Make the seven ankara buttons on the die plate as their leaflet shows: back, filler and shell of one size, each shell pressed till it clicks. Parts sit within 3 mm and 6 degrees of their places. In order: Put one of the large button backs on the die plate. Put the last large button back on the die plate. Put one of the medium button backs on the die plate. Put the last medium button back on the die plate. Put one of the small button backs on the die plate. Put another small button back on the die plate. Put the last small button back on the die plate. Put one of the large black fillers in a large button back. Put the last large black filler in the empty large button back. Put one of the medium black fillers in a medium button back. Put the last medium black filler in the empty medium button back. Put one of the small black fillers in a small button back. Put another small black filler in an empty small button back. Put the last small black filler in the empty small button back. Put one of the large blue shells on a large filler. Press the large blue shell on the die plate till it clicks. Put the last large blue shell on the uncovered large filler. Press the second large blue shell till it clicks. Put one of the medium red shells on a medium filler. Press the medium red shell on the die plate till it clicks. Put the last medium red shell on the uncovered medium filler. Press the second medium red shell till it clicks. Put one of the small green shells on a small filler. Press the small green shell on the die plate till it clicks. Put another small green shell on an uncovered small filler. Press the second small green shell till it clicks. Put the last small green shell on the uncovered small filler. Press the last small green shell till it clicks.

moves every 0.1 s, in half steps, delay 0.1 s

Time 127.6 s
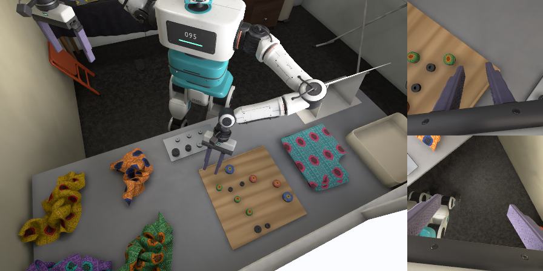C558 R388638416500600500406500534128e384584490 L519724337483589458407500538040e600638380

L567500418
L567500418
L567500418502502500500
L567500418e504490502
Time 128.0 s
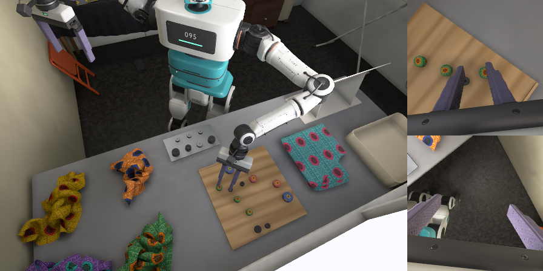C558 R388638416500600500406500534128e385584490 L534724319483590460408500539040e605637383

L565498416502502498500e498490498
L565500418
L565500418
L567500418500500498500
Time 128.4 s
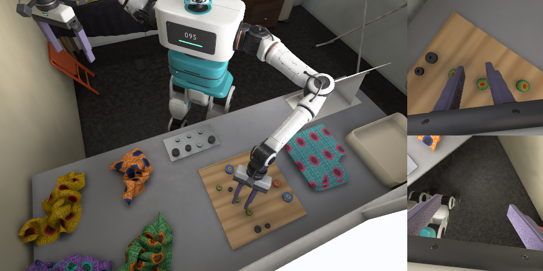C558 R388638416500600500406500534128e385584490 L548724301483591461408499540040e603637382

L563504422502502498500
L556512428
L548522442
L535530457
